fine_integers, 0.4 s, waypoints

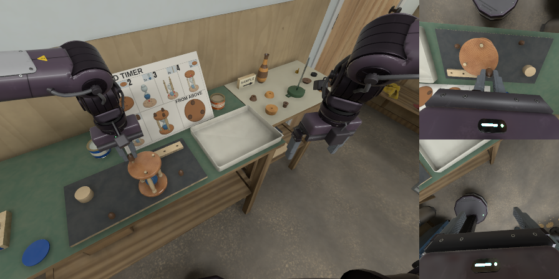R 398 -322 234, 0 0 -100, 0 -100 0, 110. L 501 168 180, 0 0 -100, -35 94 0, 16. Base. Camera 133 -13 635, 65 -10 -75, -15 -99 0
39801,-32245,23394,-31394,-19,39,11000,50132,16769,18015,5655,-30890,-29,1560,0,0,0

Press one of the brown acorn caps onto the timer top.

39807,-32259,23389,-31405,-19,40,11000,50202,16849,17318,5655,-30892,-29,46,5,-14,-2
